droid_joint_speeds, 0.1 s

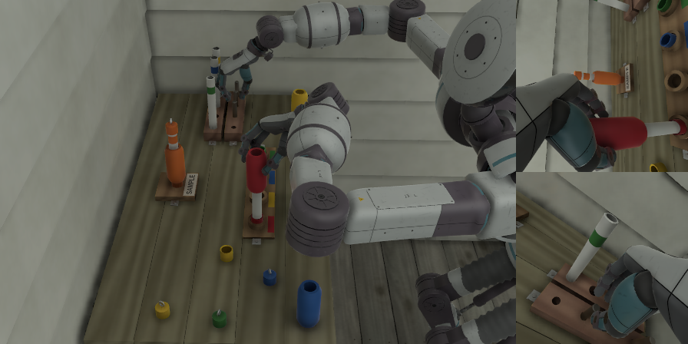R joints -44 102 75 89 84 -50 13, 783 -603 124, 0 -1 -100, 100 1 0, 26, tips 21 35 153, 33 81 155, 9 81 154. L joints 130 21 -89 121 42 -96 37, 685 -79 223, 49 48 -73, -70 71 0, 49, tips 22 -22 153, 34 -91 155, 9 -91 154. Torso joints 309. Base. Camera 626 1314 1240, 3 -80 -60, -100 -4 0

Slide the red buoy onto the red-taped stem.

[0.08, -0.03, 0.04, 0.04, 0.00, -0.08, 0.00, 0.78, 0.000, 0.000, 0.000, 0.000, 0.000, 0.000, 0.000, 0.000, 0.000, -0.14, 0.00, -0.16, 0.02, -0.25, 0.05, 0.10, 0.71, 0.000, 0.000, 0.000, 0.000, 0.000, 0.000, 0.000, 0.000, 0.000, -0.041, 0.000, 0.000, 0.00]
